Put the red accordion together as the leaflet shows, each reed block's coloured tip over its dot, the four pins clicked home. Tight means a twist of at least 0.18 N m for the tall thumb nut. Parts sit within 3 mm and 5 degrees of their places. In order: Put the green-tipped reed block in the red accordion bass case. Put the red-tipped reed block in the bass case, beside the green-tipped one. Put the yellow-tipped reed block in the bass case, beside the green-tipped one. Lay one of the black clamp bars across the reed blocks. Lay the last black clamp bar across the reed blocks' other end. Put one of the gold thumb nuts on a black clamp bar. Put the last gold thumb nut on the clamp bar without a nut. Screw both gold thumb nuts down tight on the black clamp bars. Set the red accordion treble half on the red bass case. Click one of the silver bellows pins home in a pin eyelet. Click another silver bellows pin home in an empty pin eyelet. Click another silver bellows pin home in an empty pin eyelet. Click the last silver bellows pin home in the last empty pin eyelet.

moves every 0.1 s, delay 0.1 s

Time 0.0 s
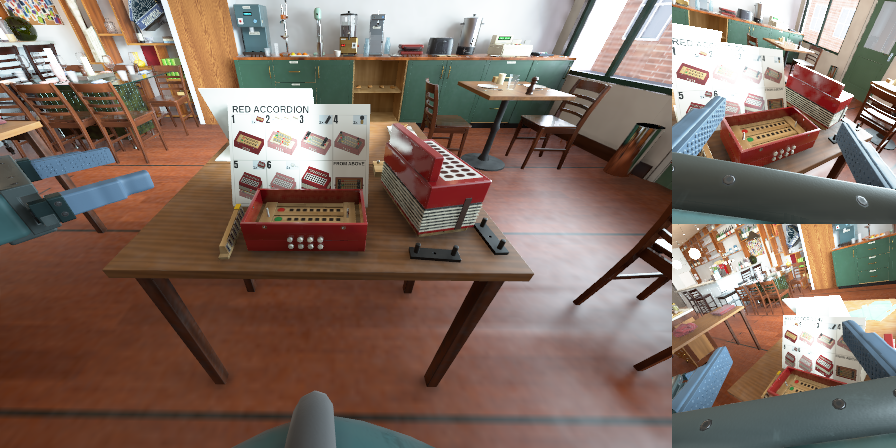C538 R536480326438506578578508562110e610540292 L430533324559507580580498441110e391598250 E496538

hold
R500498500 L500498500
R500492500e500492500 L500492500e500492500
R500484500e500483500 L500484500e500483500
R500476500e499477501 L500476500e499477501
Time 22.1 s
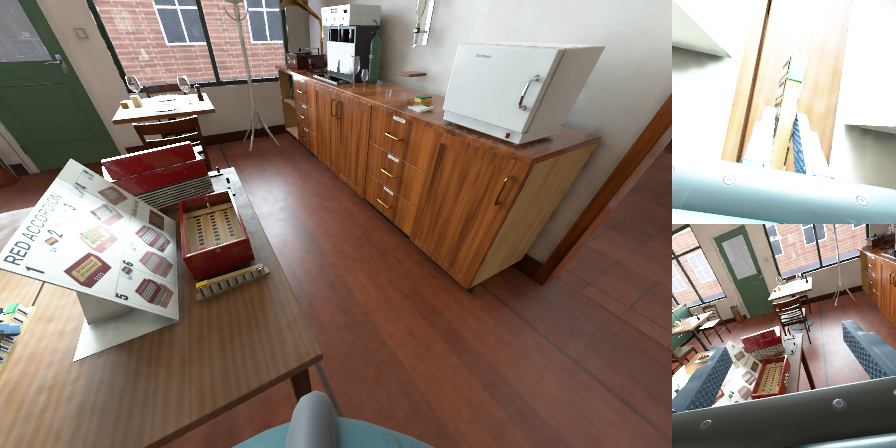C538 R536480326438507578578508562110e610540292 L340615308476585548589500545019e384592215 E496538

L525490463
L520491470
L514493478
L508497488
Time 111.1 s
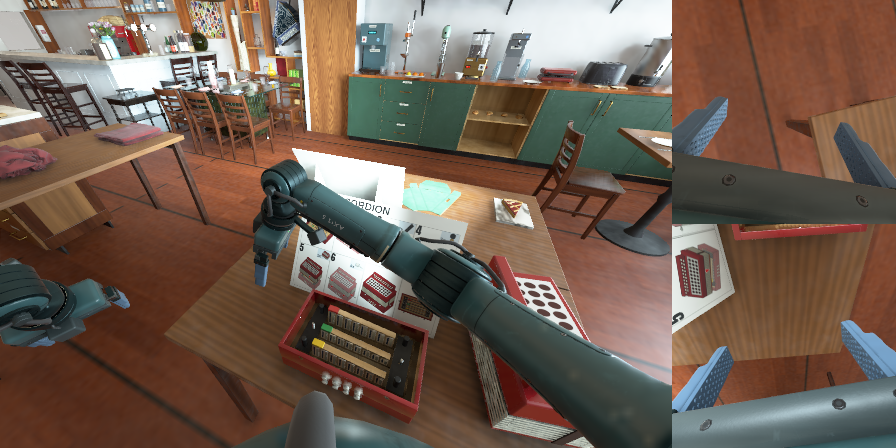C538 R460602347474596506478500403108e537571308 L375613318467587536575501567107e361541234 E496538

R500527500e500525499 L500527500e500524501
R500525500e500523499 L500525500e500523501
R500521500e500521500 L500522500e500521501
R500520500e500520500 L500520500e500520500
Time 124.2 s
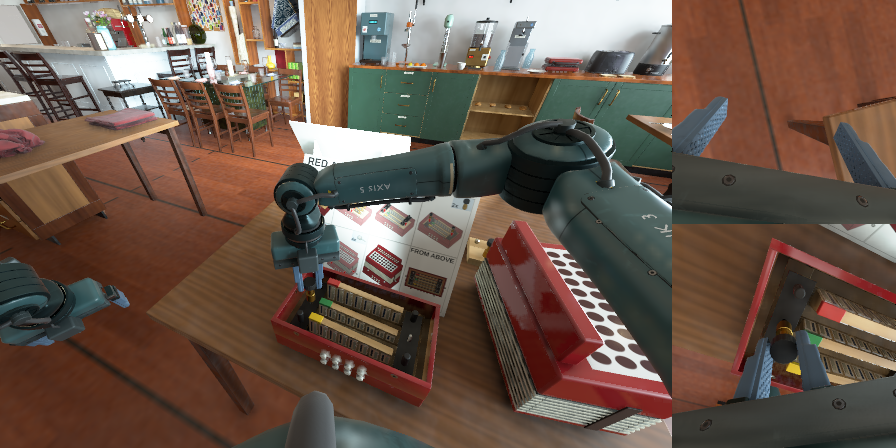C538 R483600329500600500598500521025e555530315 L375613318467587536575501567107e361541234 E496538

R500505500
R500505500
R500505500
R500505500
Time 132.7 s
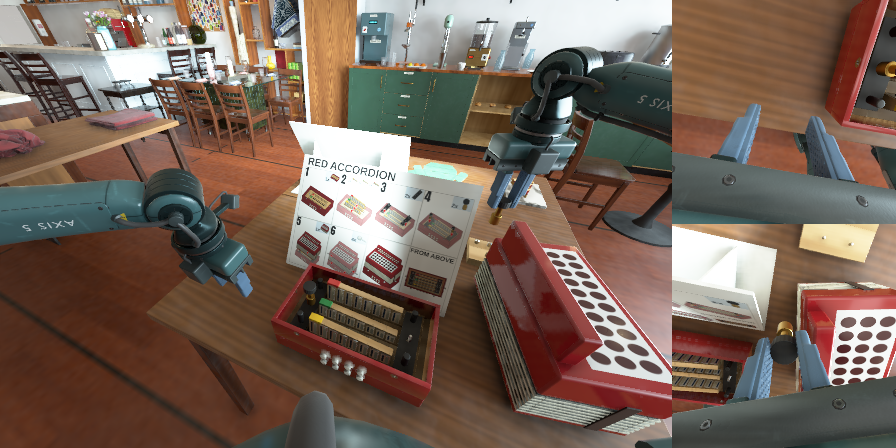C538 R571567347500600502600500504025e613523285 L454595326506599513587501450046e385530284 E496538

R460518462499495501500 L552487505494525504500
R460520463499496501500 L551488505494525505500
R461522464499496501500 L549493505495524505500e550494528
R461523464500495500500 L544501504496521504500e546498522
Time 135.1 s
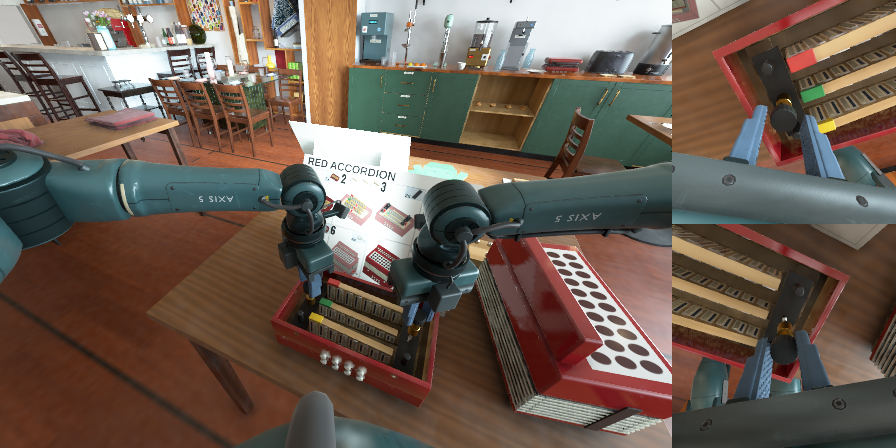C538 R530596309500600500598500522025e603528296 L484601329500600500552500415034e414532303 E496538

R500503501 L500506500
R500503500 L500506500
R500504500 L500504500
R500505500 L500502500
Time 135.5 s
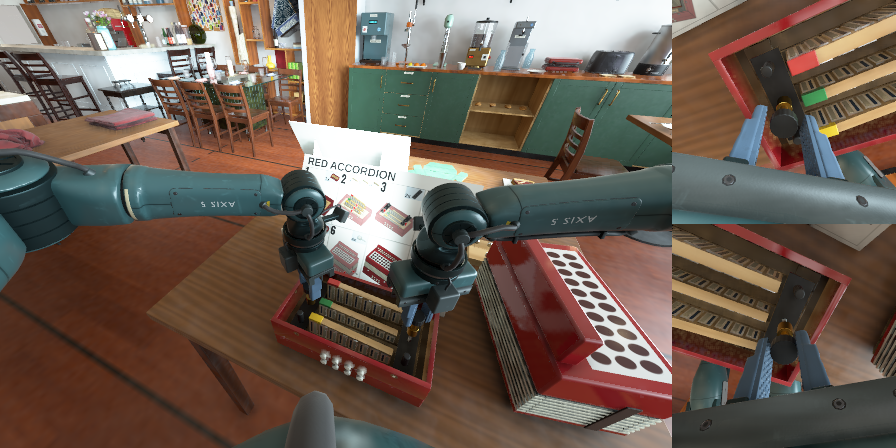C538 R530597310500600500598500522025e603528297 L484603329500600500552500415034e415533303 E496538

R500505500
R500505500e498499501
R500505500
R500505500
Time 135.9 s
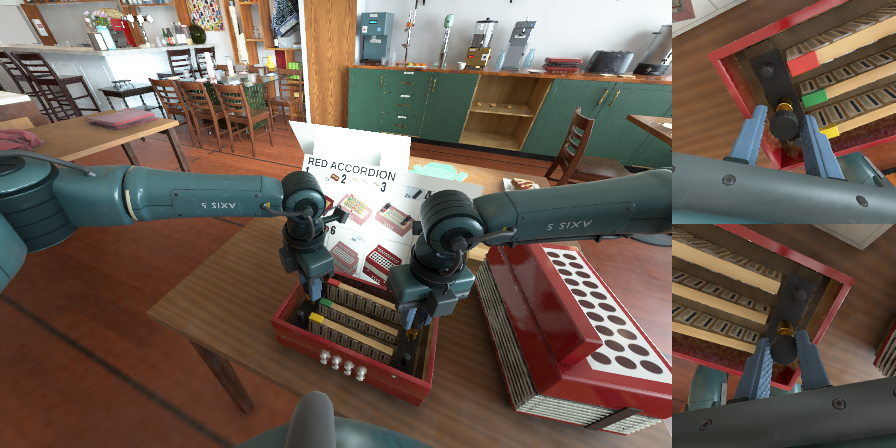C538 R530599310500600500598500522025e603529297 L484603329500600500552500415034e415534303 E496538

R501507501
R500507501
R500506501
R500505501
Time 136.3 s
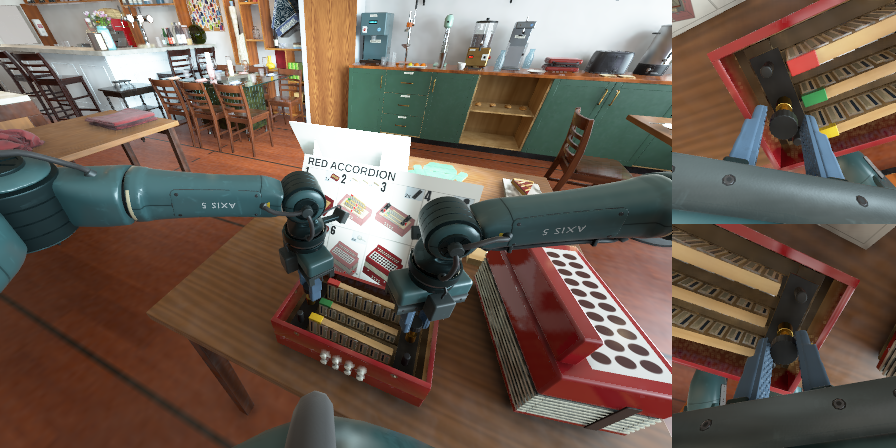C538 R530602310500600500598500522025e602530298 L484603329500600500552500415034e415534303 E496538

R500504500
R500500500500500500500
R500500501
hold
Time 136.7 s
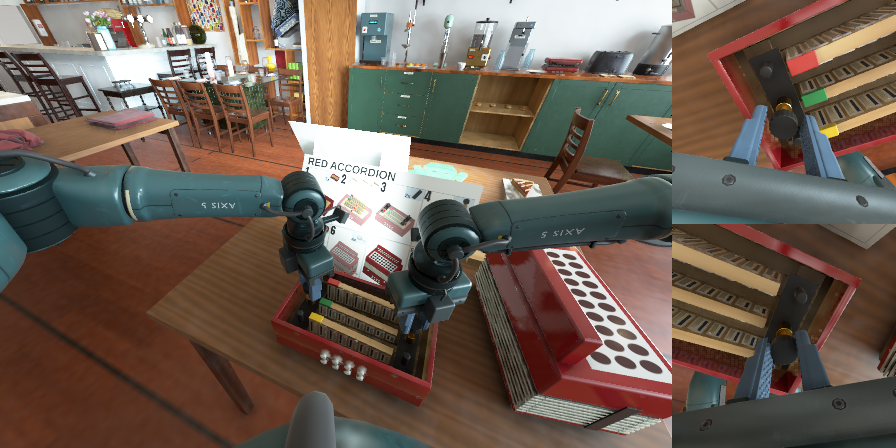C538 R530602309500600500598500522025e602530298 L484603329500600500552500415034e415533303 E496538

hold
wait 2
L500500500500500500466
hold
hold
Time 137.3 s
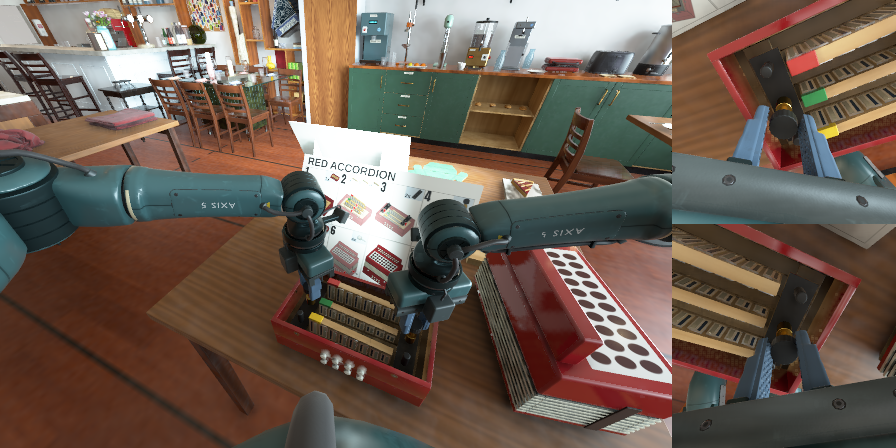C538 R530602309500600500598500522025e602530298 L484603329500600500552500415025e415533303 E496538

hold
R500500501500505500500 L500500500500506500500
R500500501501518500500 L500500500500526500500
R500500501501530500500 L500500500499545500500
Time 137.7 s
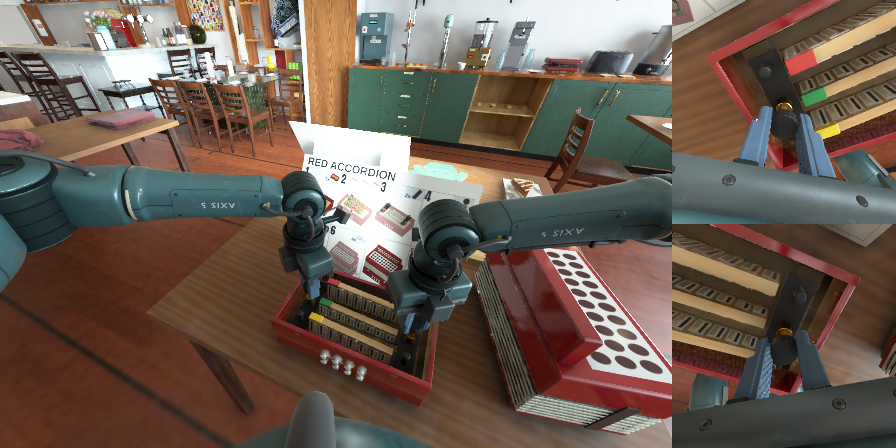C538 R530602309500600500599500511025e602530298 L484603329500600500539500408025e414534303 E496538

R500500501500535500500 L500500500499553500500
R499500501500536500500 L500500500499554500500
R499500501500537500500e498499501 L500500500499553501500
R499500501500537500500 L500500500499553501500
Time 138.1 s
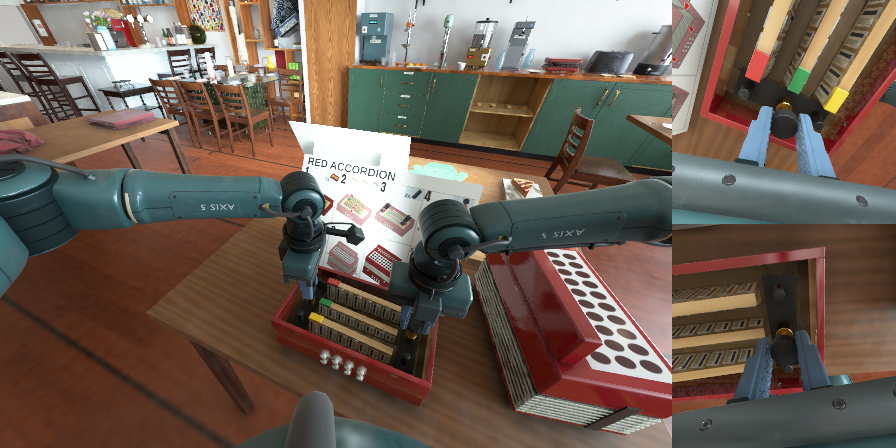C538 R530603309500600500592500460025e603531297 L484603329500600500463500407025e414535303 E496538

R499500501500537500500 L500500501499554500500
R499500501500536500500 L500500501499554500510
R498500501501537500500e498498501 L500500501499554501509e502499501
R498500502501537500500 L500501501499554501500
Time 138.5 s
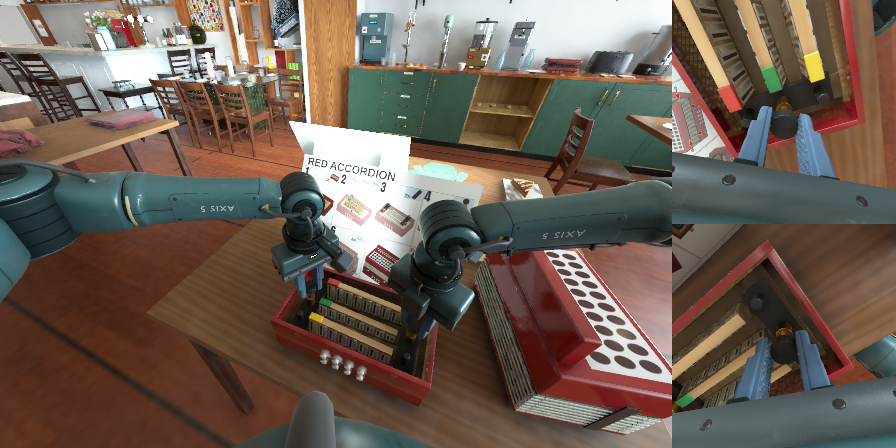C538 R530603309500600500559500419025e603531297 L484603329500600500408500461033e414536303 E496538

R498500502500536500500 L500501500499554501500
R498500502500532500500 L500501500499547500500
R498500502500519501500 L500500500500528500500
R498500503501507501500 L499500500500510500500
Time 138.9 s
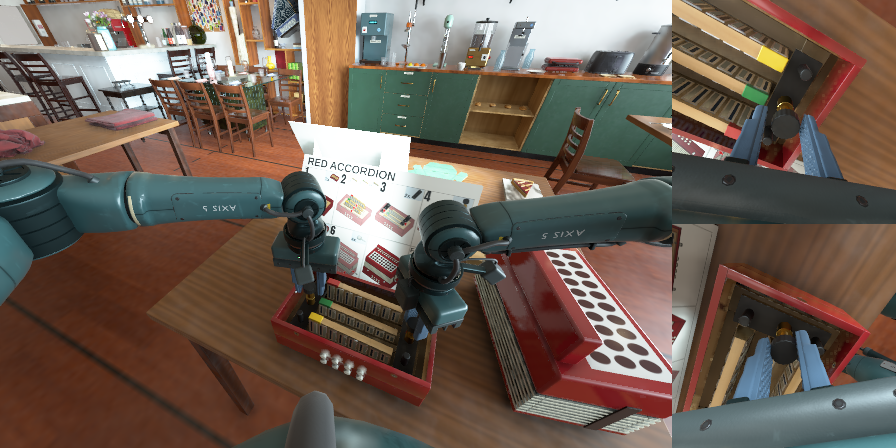C538 R531603309501600500521500402025e603531297 L484604329500600500403500523034e414536303 E496538

hold
hold
R500500500500500500500
hold
hold
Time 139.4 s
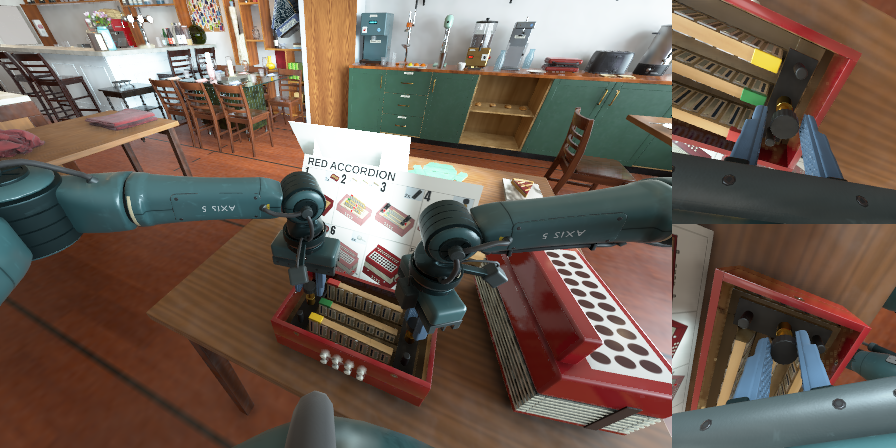C538 R531603309500600500520500402025e603531297 L484603329500600500403500524034e414536303 E496538

hold
R499500502500477501510 L501500500500477500500
R498500502500454501509 L501500500500454500500
R498500502500444500500e497499502 L500500500501444500500
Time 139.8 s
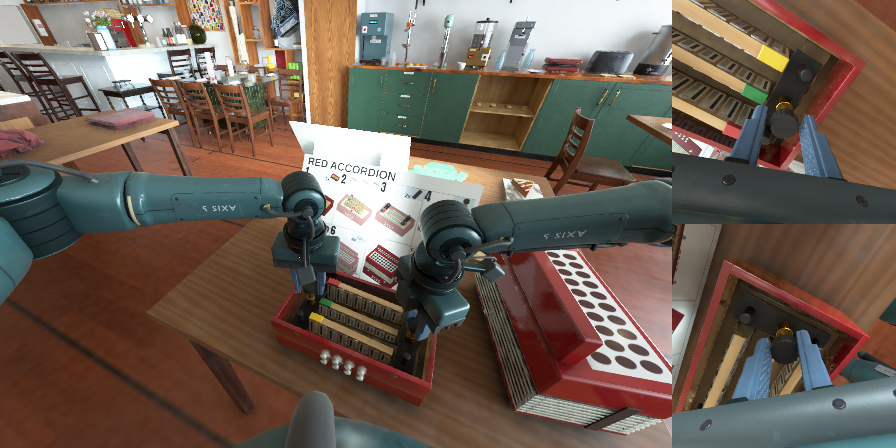C538 R530603310500600500550500413034e603532297 L484603329500600500400500492034e414536303 E496538

R499500500500444500500 L500500500501444499500
R500500500500444500500 L500500500501444499500
R501500500500443500500e499498500 L500500500500443499500
R500500500500443500500 L500500500500443500500
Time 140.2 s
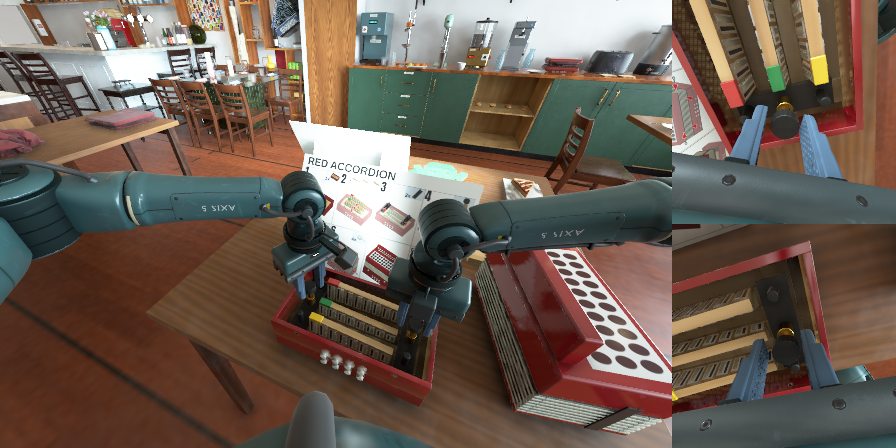C538 R530602310500600500597500477034e603531297 L484603329500600500438500422034e414536303 E496538

R500500500500444500500 L499500500500443500500
R500500500500444500500 L500500500501444500500e501496500
R500500500500444500500 L500500500501444500500
R500500500500443500500e500497500 L500500500500444500500
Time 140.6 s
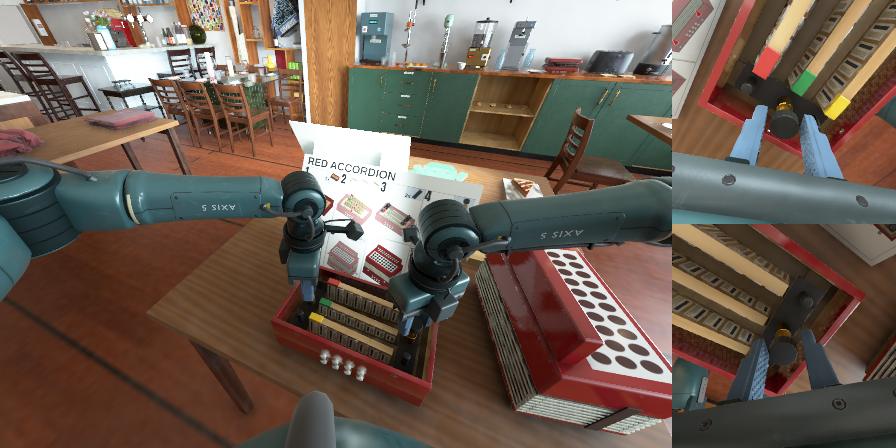C538 R530602310500600500583499556034e603531298 L484603329500600500516500401034e414535303 E496538

R500500500500443500500 L500501500500444499500
R500500500500444500500 L500501500501444499500
R500500499499444500500 L500500500501444500500
R500500500499444500500e500498500 L500499500500443500500
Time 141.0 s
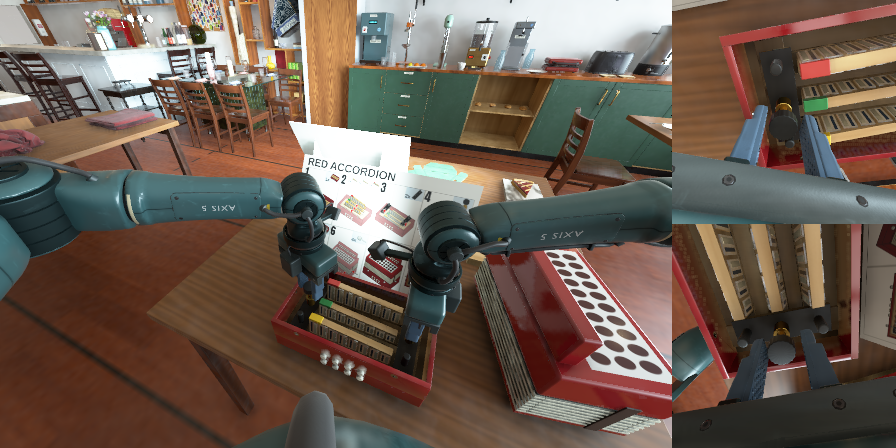C538 R530603310500600500515500599034e603532298 L484604329500600500583500444034e414535303 E496538

R500500500500444500500 L500500500500443500500
R500500500500443500500 L500500500501443500500e501496500
R500500500500443500500 L500500500501444500500
R500500500500444500500 L500500500501444500500
